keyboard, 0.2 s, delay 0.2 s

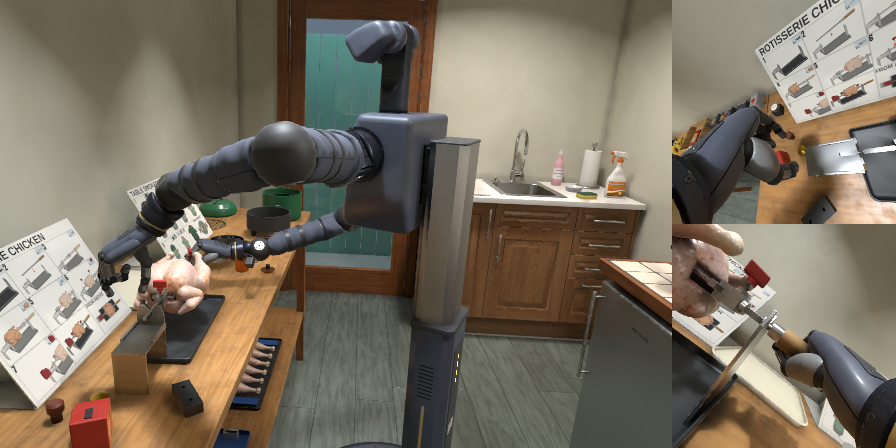R -432 531 1352, -76 63 -14, -62 -77 -15, 0, tips 48 81 83, 20 39 67, 6 37 65, -9 35 64, -20 32 58. L -398 389 861, 0 100 1, 95 -1 32, 27, tips 15 -18 124, 15 -75 126, 7 -44 74, -10 -40 66, -21 -39 60. Base. Camera 613, 1 27 96, 100 -4 0

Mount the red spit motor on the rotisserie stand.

L> a1 f2 s48 q1
